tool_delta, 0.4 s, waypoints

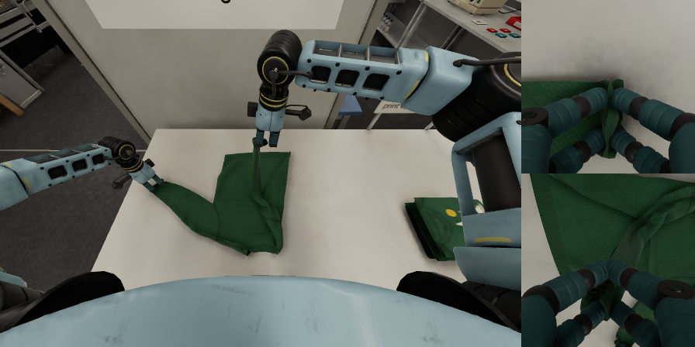R 14 365 342, -9 99 9, -5 8 -100, 0, tips 18 -5 131, 19 4 132, -19 8 130, -19 -8 130. L -422 614 335, 0 100 0, -79 0 61, 0, tips 18 9 129, 19 -7 128, -19 -8 129, -19 8 129. Base. Head 0 57. Camera 637, 0 84 54, 100 0 0

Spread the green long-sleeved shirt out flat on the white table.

R578483475498509503500t501525484i500464471m500468478r500533477 L500500500500500500500t500480489i500528481m500529480r500471480
